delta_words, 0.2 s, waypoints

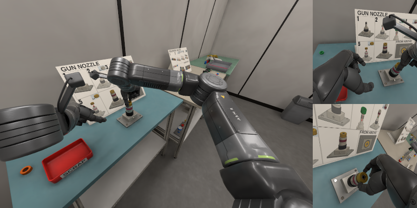R -118 321 439, -1 100 0, 6 0 100, 19, tips 14 23 125, 15 70 126, 6 43 74, -9 41 66, -21 39 59. L -200 280 286, 37 74 56, 84 0 -55, 35, tips 15 -12 124, 15 -81 125, 6 -44 74, -10 -41 66, -22 -39 59. Base. Camera 437, 5 59 81, 100 -8 0

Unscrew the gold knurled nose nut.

R left 1 up 1 near 1 cw 8 tipright 1 close 3t501500499i500494500m500500500r500500500l500500500 L left 1 near 1t500500500i500500500m500500499r500500500l500500500 B500500500
